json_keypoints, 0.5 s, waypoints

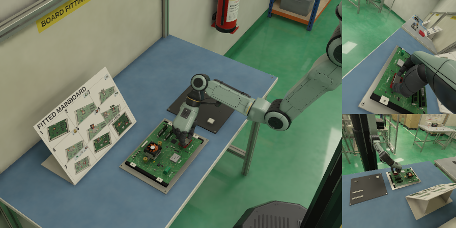R 566 -51 49, -2 1 -100, 45 89 0, 14, tips 20 33 148, 20 78 150, 8 54 76, -13 52 68. Camera 454 1085 1387, 11 -69 -72, -99 -16 1
{"arm": {"points": [568.2, -52.5, 168.8, 558.6, -66.2, 48.8, 573.9, -35.9, 48.9], "thumb": [19.5, 33.0, 148.1], "index": [20.4, 78.3, 149.9], "middle": [8.3, 53.9, 76.1], "ring": [-13.4, 51.8, 67.9]}}

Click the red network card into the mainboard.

{"arm": {"points": [568.2, -52.4, 171.1, 558.0, -67.8, 51.0, 574.7, -34.6, 51.1], "thumb": [19.5, 30.1, 148.5], "index": [20.5, 80.3, 150.1], "middle": [8.2, 54.1, 76.7], "ring": [-13.3, 51.4, 68.1]}}
